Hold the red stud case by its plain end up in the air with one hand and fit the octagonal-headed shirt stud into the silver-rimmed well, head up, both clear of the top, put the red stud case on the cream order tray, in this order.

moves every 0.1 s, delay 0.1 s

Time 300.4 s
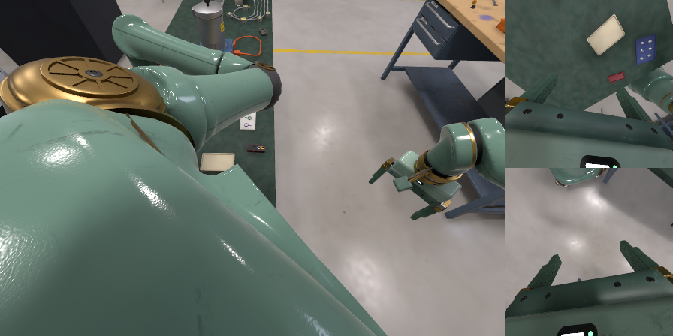C559 R590623302501600500440501580110e599544234 L437612367500600501560501420110e504569342

hold
R500501500 L500501500
R500505500e500503501 L500505500e501505501
R499511500e501507502 L500511500e501510502
R500517500e502513502 L500516499e501515503
R500521499e502517502 L500521500e501520502
R500526499e502521502 L500526500e501524501
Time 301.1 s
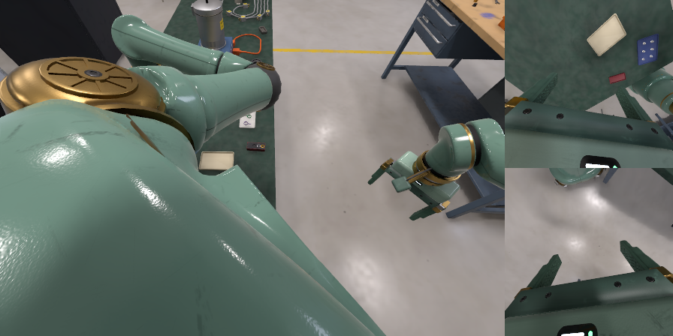C559 R589623302501600500440501580110e599543234 L436612367500600501560501420110e504571342

R500525500e502521502 L500525500e501524501
R500522500e503520502 L500522499e501522502
R500520500e503518502 L500519499e502520503
R500521499e504519502 L499520499e502520504
R500521499e504519502 L499521500e501521504
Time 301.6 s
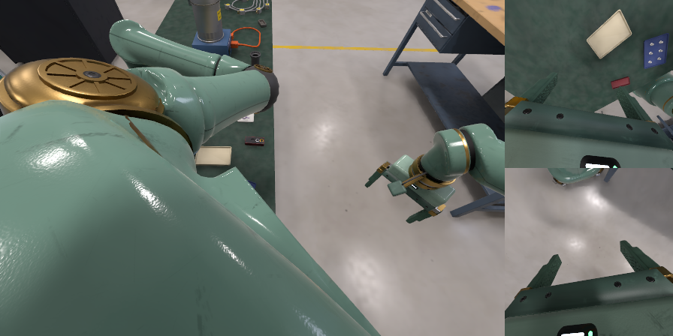C559 R587625300501600500440501580110e599543234 L435613365500600501560501420110e503571342

R500522499e504520502 L500522500e501522503
R500520500e504519502 L500520500e502520504
R500520500e504519502 L500520500e502520504
R499519500e504518502 L500519500e502519504
R499520500e504518502 L500519500e502520504
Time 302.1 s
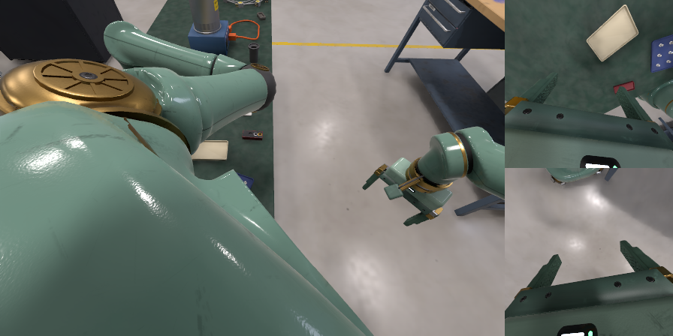C559 R585625299501600500440501580110e598542233 L432614364500600501560501420110e501571342

R500520499e505519502 L500520499e502520504
R500520499e505519502 L500520499e502520505
R500518500e505518502 L500519500e502519506
R500520500e505519503 L499520500e502520506
R499521500e505519503 L499520500e502520506
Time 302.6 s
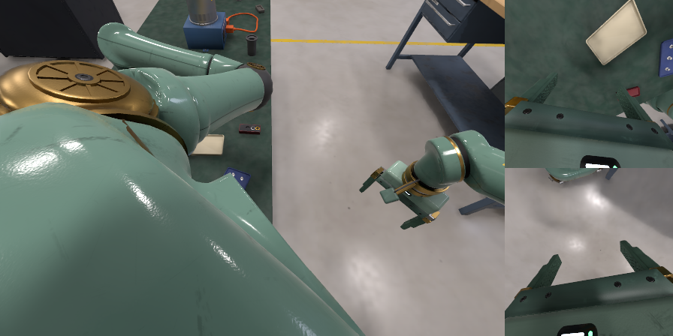C559 R582624297501600500440501580110e598541232 L430613362500600501560501420110e499571343

R500520499e506518503 L500520499e502520506
R500516499e506516502 L500518499e502518507
R500513499e506514502 L500514500e502514509
R500508500e504508502 L499508500e502508507
Le501502504
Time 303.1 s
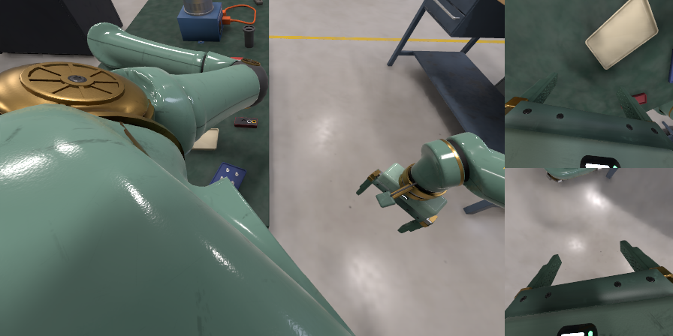C559 R579623294501600500440501580110e598537231 L426611359500600501560501420110e497568344

hold
R499499499
hold
hold
R495501501499502501460 L506501502501502499460
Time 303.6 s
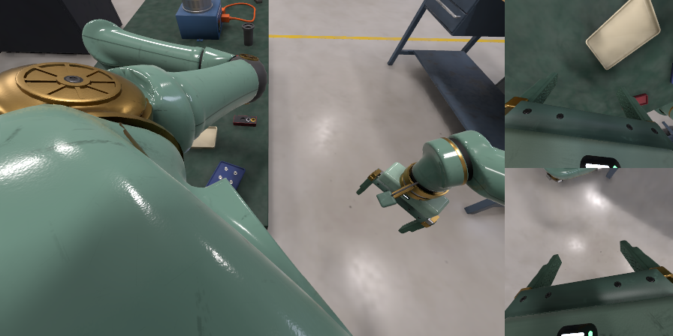C559 R579622294501600500440500580110e598536231 L426611359500600501560501420110e497567344

R488500502498505503460 L512501504502505498460
R479499504497508505460 L522502509503508496464
R471498506496511507460 L531503513503511494500
R465498508495514508466 L537504515503514493500
R463498508495515509500 L540504516504515492500
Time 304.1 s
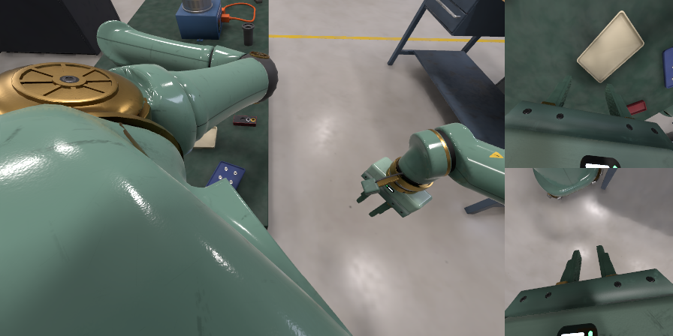C559 R567621297490599494454501589018e594539236 L439612365508600505546500411062e504563341

R462497508496515510500 L540503516504515491500
R462497509497516510500 L541503516503515491500
R462497510497516510500 L540503515502515491500
R462497509498515510500 L540504515502515491500
R463497510499515510500 L540503515502515491500
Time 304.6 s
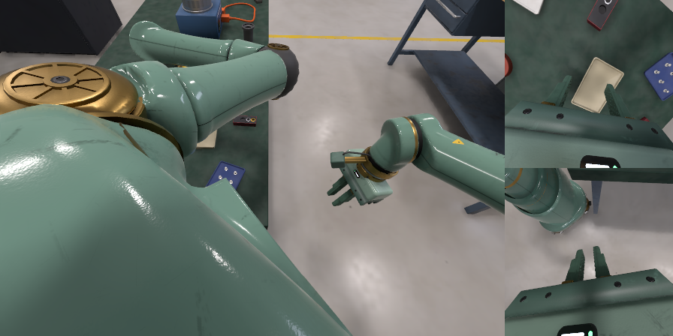C559 R547620301471596494481501598018e589545241 L461614373525597505520500402062e512558338

R463497510499515511500 L540503514501514491500
R463497510499515511500 L540503514501514491500
R463497511500515510500 L538505514501514492500
R464496511501515510500 L531510511500512493500
R468496509502514509500 L522514507500508494500
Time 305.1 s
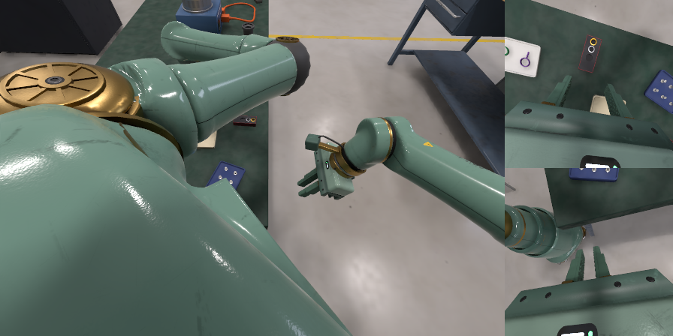C559 R527618307453588503509501600018e585553242 L481617381539592498494500400062e514555336

R476497507502510507500 L512514504500504497500
R484498505501506505500 L504512501
R492499502500503503500 L501506500
R498500500 L499502499
hold
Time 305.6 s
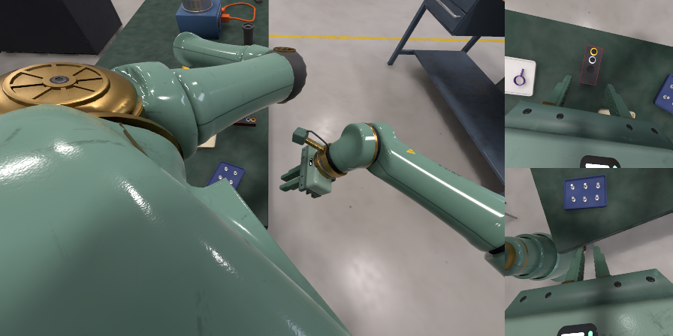C559 R520618310447584510519501598018e584557242 L484622382542591496491500400062e514559336

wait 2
L500500500
L501501500
L501503499
L502507499500498500500
L504511498500497500500
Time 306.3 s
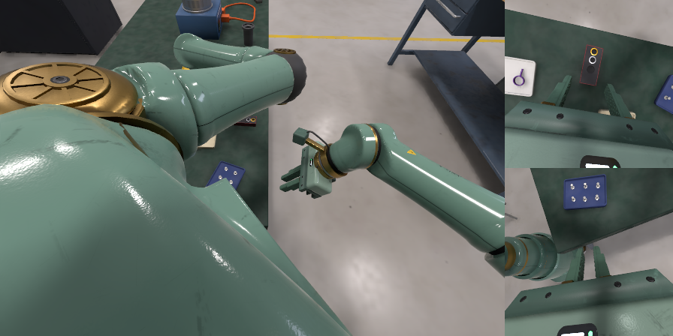C559 R520618310447584510519501598018e584557242 L484623382542591496491500400062e514560335

L504513498500497500500
L503513498
L502510499500499499500
L501506499
L500503500
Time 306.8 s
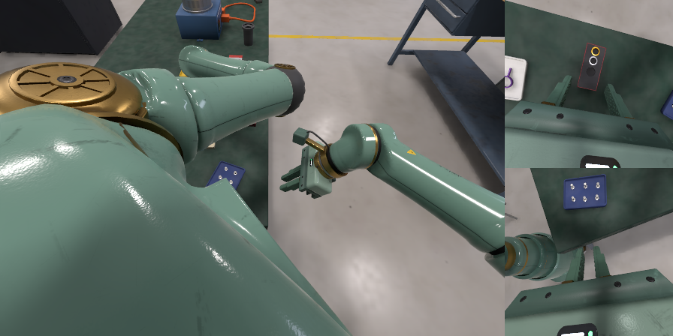C559 R520618310447584510519501598018e584557242 L486630381543590498495500400062e514565333

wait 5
L499499499
hold
L500499499
hold
hold
L500499500500500501460
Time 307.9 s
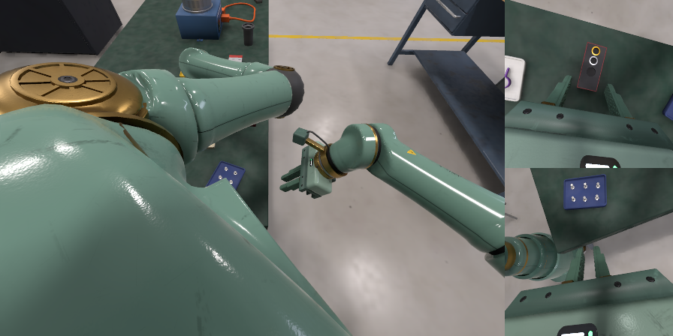C559 R520618310447584510519501598018e584557242 L486630381543590498495500400062e514565333

L500499500500500500460
L499500499500500500460
L499500499500500500465
hold
L500500500
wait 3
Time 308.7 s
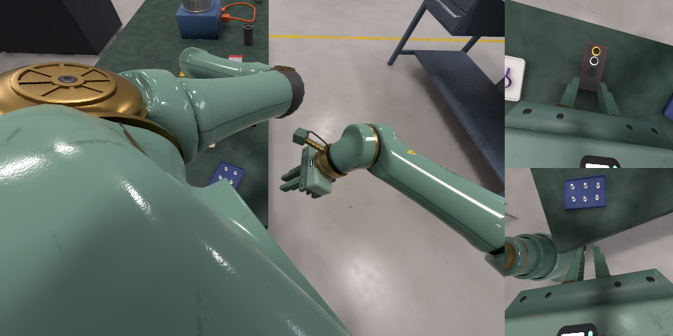C559 R520618310447584510519501598018e584557242 L486630381542591498495500400035e514565333

R495500501501502501500 L500496500
R490501503501504502500 L500491499
R482502506501508505500 L500483497
R475503509502511507500 L501478494500502500500
R470503510503513508500 L503477485500506500500
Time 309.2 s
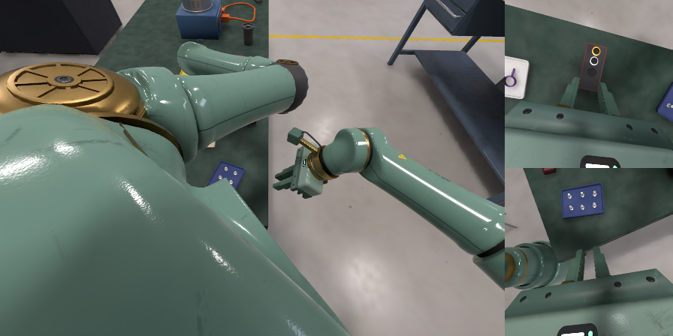C559 R513619312443581517529501596018e582561242 L486624380542591498494500400035e516560333

R467503511504514508500 L505478475500510500500
R466503511504514509500 L506480465500513500500
R468503511505514509500 L506481460499514499500
R468504511505515508500 L507482457499515499500
R468504511506515508500e481524497 L507483457499516500500
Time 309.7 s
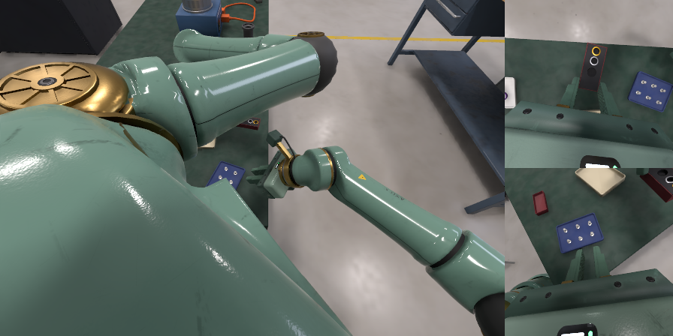C559 R496621318439569537553501585018e575571242 L489614362541591489473501404035e525547328

R468504511506514508500e478527495 L506484458499516500500
R469503511506514507500e475528495 L506485462499514500500
R470503511507514506500 L504489471499511500500
R473502511507513506500 L503493481499507500500
R480502508505510504500 L501496491499504500500
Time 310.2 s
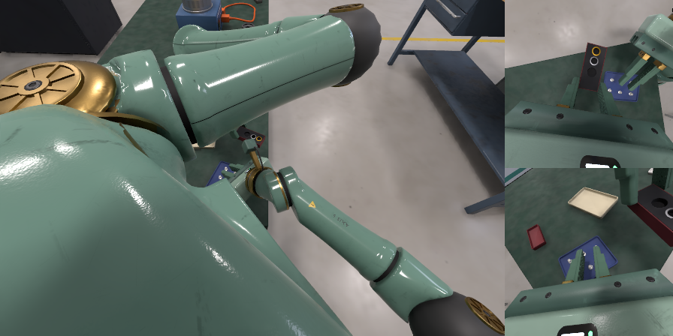C559 R480622324442556559571500570018e561586239 L492607346537591481452501412035e531537320

R487501504503507502500
R494500502
R499500501501501501500
hold
hold
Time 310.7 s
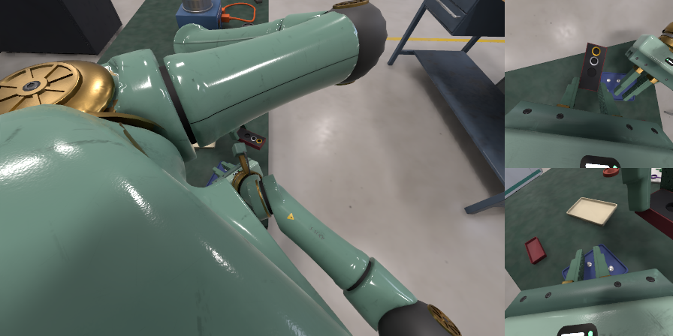C559 R476623325444553564576500566018e556590237 L492607345537591479451500413035e531537319

R499502499
R498506498
R497510497 L500500499
R497512497
R498512497
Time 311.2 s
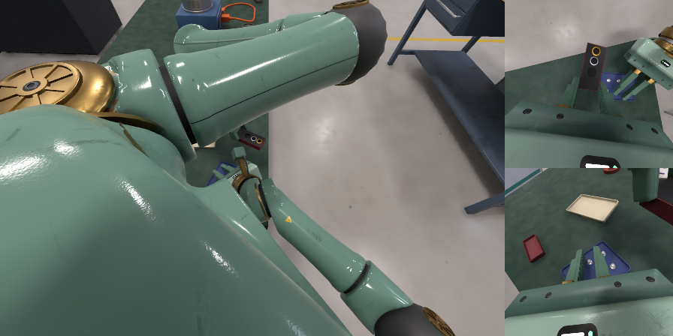C559 R475626325444553564575500566018e555592236 L492607345537591479451500413035e531537319

R499511498
R499508499
R499505499
hold
R500500500
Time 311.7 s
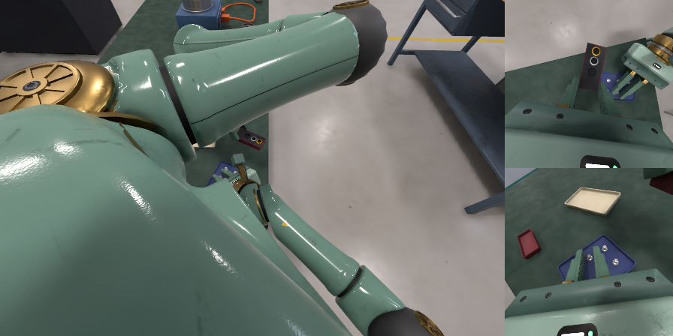C559 R475630324444553564575500566018e554593235 L492607345537591479451500413035e531537319

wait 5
R500499499
hold
hold
hold
R499499500
R499498499
hold
hold
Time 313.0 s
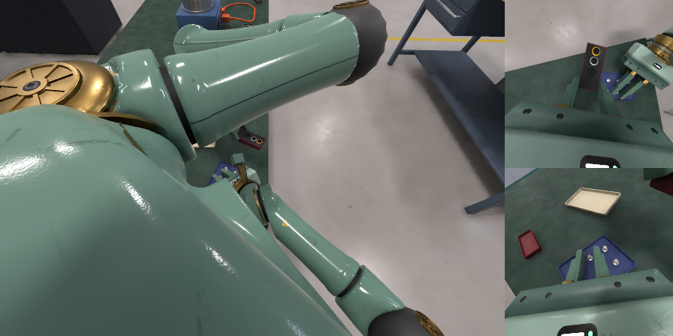C559 R475630324444553564575500566018e554593235 L492607345537591479451500413035e531537319

hold
R500500500500500500489
hold
hold
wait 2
R500500500500500500497
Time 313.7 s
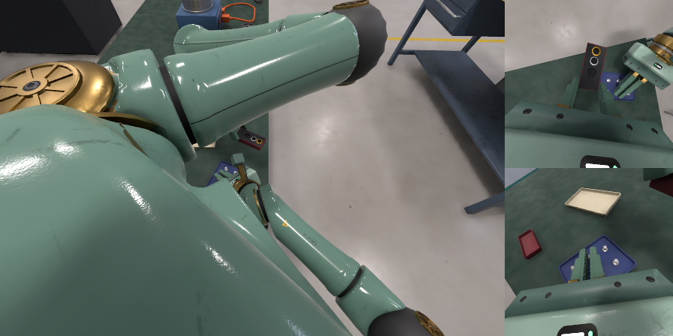C559 R475630324444553564575500566006e554593235 L492607345537591479451500413035e531537319

hold
hold
R500495499500500499507
R501489499
R505480500500501500500
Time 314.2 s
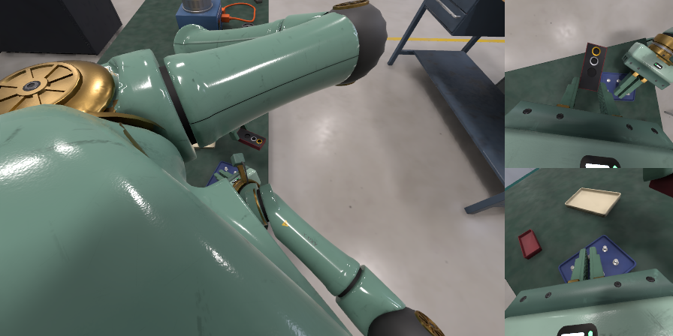C559 R475628324445553564576500566006e554592235 L492607345537591479451500413035e531537319

R511471501500503500500
R518464504500505500500
R523460506500506500500
R526460507500507500500e520483506
R528461509500507500500
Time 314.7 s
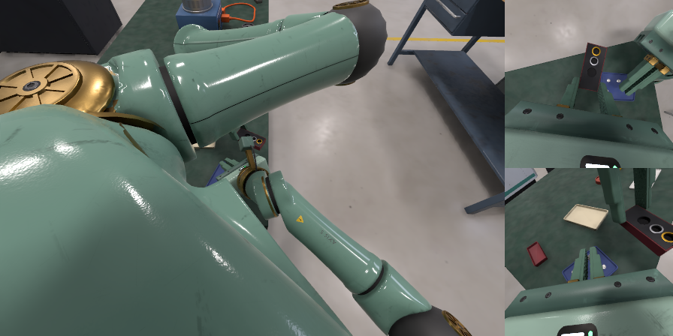C559 R484612326450553568580500560006e563587237 L492607345537591479451500413035e531537319

R526470514500506500500
R524481519500504500500
R520491523
R517498524
R512501519501501500500
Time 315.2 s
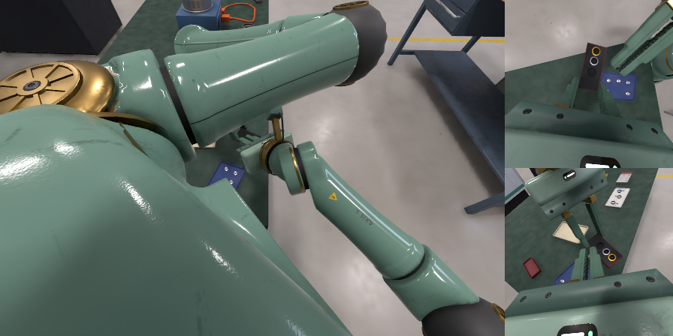C559 R497601335455553571585500553006e567580241 L492608345537591480451500413035e531537319

R508500512
R504500505
hold
R500500500
hold
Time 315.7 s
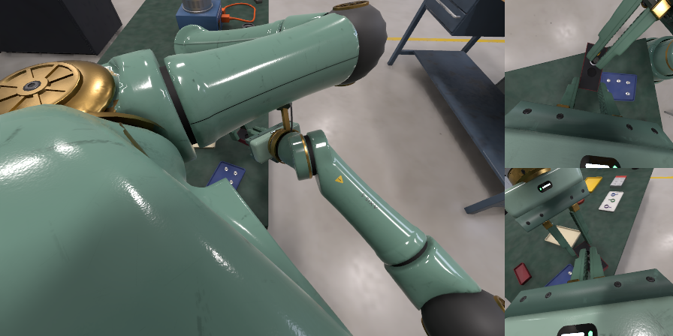C559 R500601340455553572585500553006e567579242 L492608345537591479451500413035e531537319

hold
R500502500
R501504501
R501505500
R500504500
R500503499
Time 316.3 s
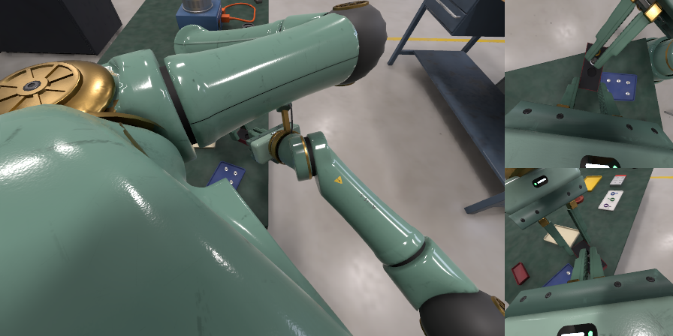C559 R500603340456553572585500553006e566580241 L492608345537591479451500413035e531537319

hold
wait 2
R499500500
R499501500
R500502499
hold
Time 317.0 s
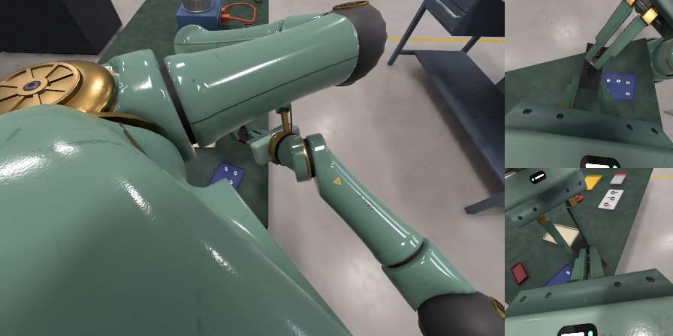C559 R500604340455553572585500553006e566580241 L492608345537591479451500413035e531537319

R500501500
hold
R499500500
R499500499
hold
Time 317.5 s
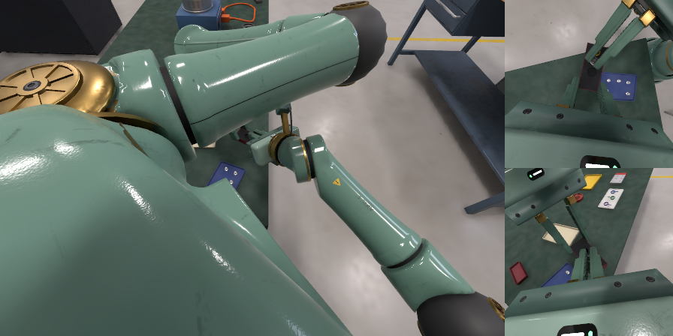C559 R500605340455553572585500553006e566580241 L492608345537591480451500413035e531537319

R500501500
hold
R500501500
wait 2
R500501499
hold
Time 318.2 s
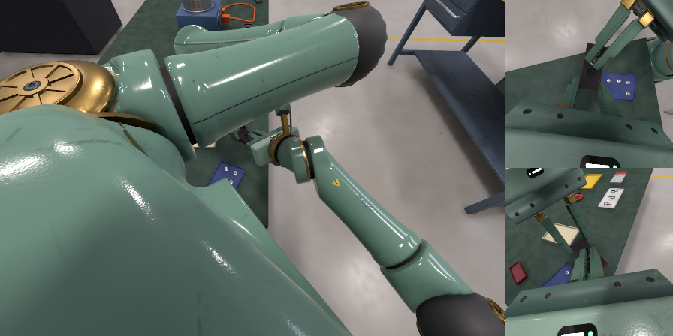C559 R500605340455553572585500553006e566581241 L492608345536591480451500413035e531537319

hold
R500501500
hold
hold
R500501499499500500516
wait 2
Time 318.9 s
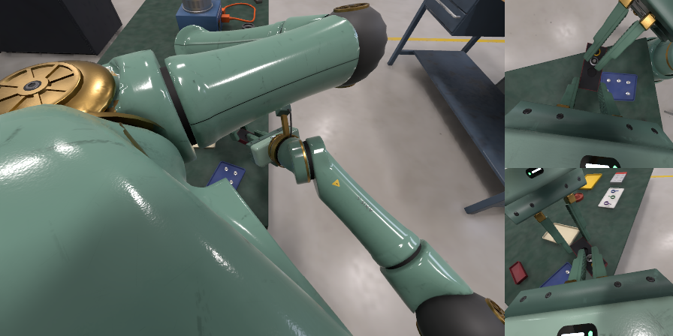C559 R500605340455553572585500553022e566581241 L492608345536591480451500413035e531537319

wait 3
R500500500
R500498500
R500495499
R503490496
R509487491 L499499500
R519487481 L496500501500499500500
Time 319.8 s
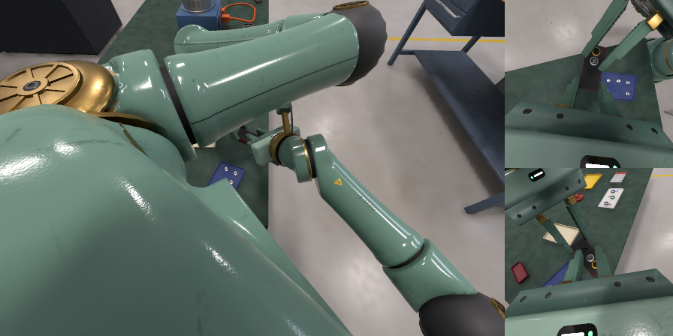C559 R501603339455553572585500553022e569579240 L492607345537591479451500413035e531537319

R526488473 L491502503500497500500
R530490470 L482504506500494500500
R529492470 L474506510500492500500
R523494476 L466508513501490500500
R515496485 L461509515501488500500
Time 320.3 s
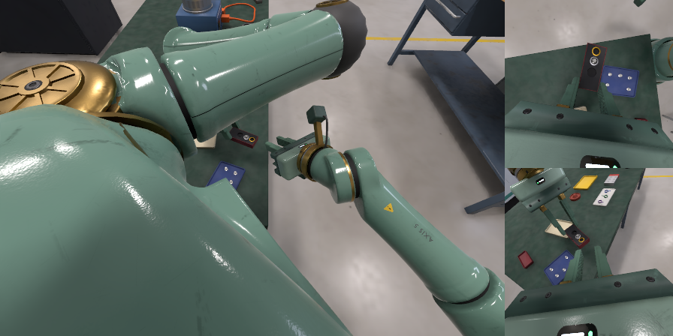C559 R515598325456553572585500552022e584579228 L483610348539591483460500408035e523540330

R507498493 L458509515500487500500
L457510516500487500500
L457510516501487501500
L458510516501487501500
L460511515500488501500
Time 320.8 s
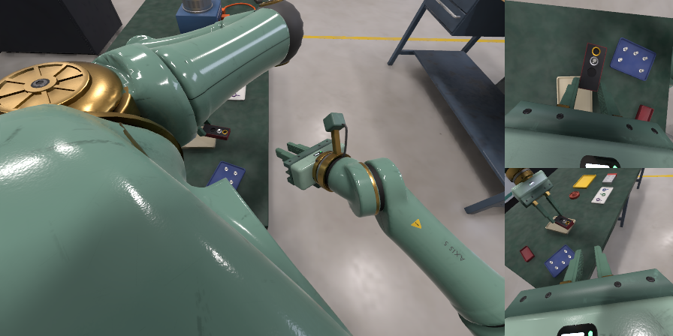C559 R518597322455553572585500553022e586579226 L461615357542591492482500402035e504546346

L464512513500489500500
L472512510501491500500
L480511507501493501500
L489508503
L496506501
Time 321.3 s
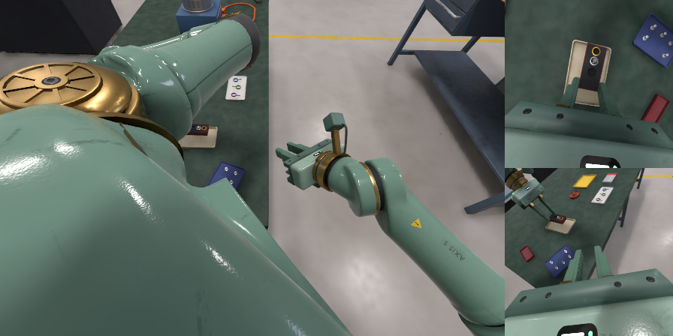C559 R518597322455553572585500553022e586579226 L446621362542591499498500400035e492553351

L499503500500500500500
L500501500
hold
hold
L500502500
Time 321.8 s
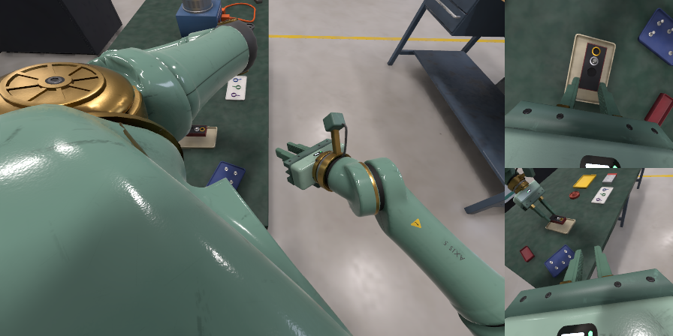C559 R518597322455553572585500553022e586579226 L445623362542591499499500400035e491554351

L500505500
L500509499
L500512499
L501512499
L500510499
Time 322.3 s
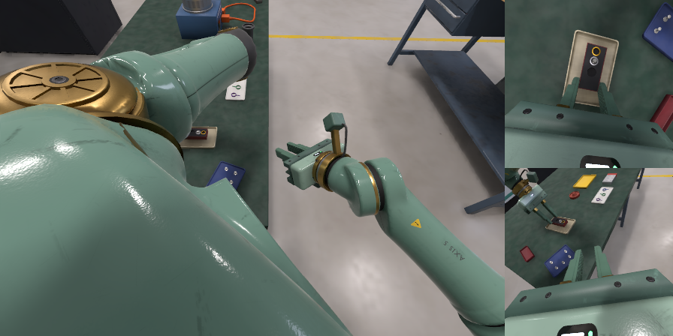C559 R518597322455553572585500553022e586579226 L446628362542591499498500400035e491558350

L500506500
L500503499
L500501499
hold
hold
L500501500500500500511
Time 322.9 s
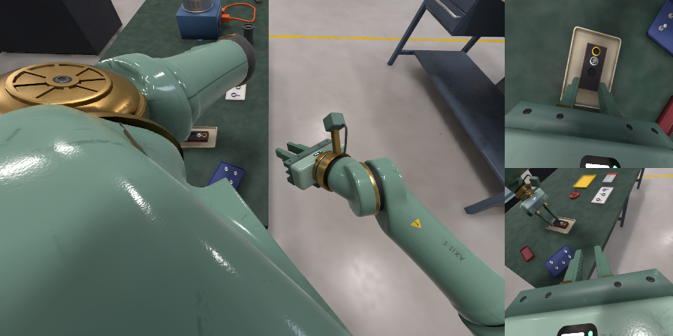C559 R518597322455553572585500553022e586579226 L446630362543591499499500400035e491560350

hold
hold
hold
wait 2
L499498499
L499495499
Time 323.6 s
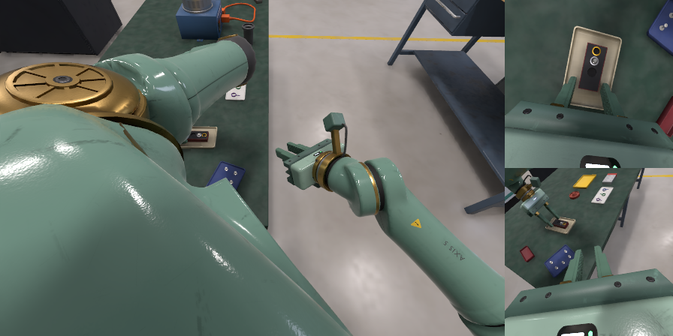C559 R518597322455553572585500553022e586579226 L446630362542591499499500400046e491560350

L497489500
L495482500
L491476500
L487471500
L483468501
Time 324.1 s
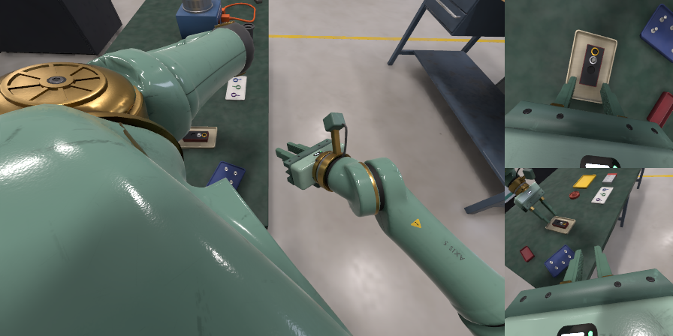C559 R518597322455553572585500553022e586579226 L443621362542591500499500400046e488551353

L481468501
L483473500
L488480500
L493489500
hold
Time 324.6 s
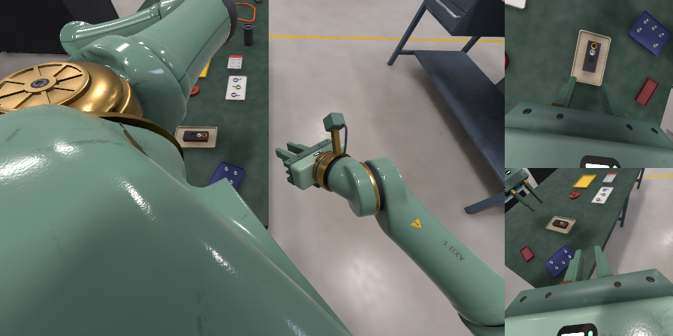C559 R518597322455553572585500553022e586579226 L435608362542591499499500400046e482541356

hold
L500499500
hold
hold
hold
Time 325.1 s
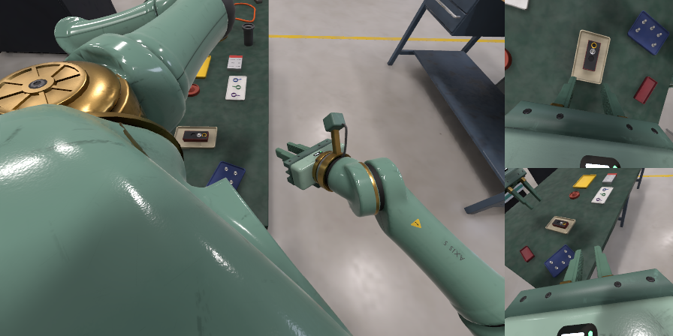C559 R518597322455553572585500553022e586579226 L434607362542591499499500400046e481541356

hold
hold
hold
hold
hold
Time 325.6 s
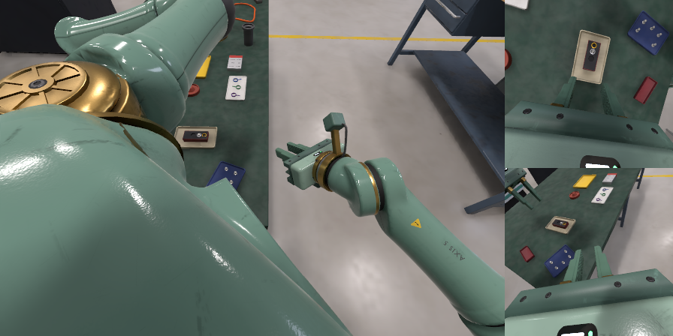C559 R518597322455553572585500553022e586579226 L434607362542591499499500400046e481541356

hold
hold
hold
hold
hold
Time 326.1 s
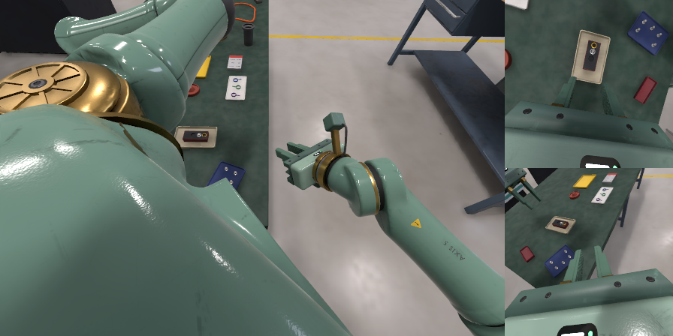C559 R518597322455553572585500553022e586579226 L434607362542591499499500400046e481541356

done
